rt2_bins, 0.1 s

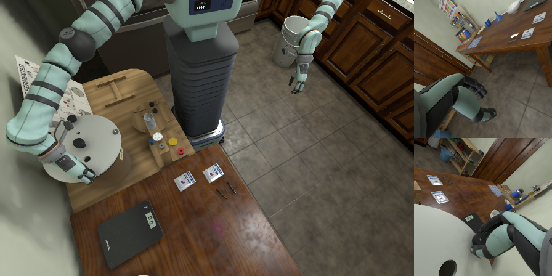R 505 -601 237, -2 5 -100, 92 39 0, 24, tips 13 19 104, 18 56 105, 3 56 105. L 411 288 223, 0 0 -100, -97 26 0, 32, tips 13 -17 104, 17 -61 105, 3 -62 105. Base. Camera 788 -346 868, -38 23 -90, 38 92 7

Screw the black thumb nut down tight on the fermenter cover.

0 128 128 128 128 128 128 191 128 128 128 128 128 128 128 128 128 128 128 128 128 128 128 151 128 128 128 128 128 128 128 128 128 128 128 128
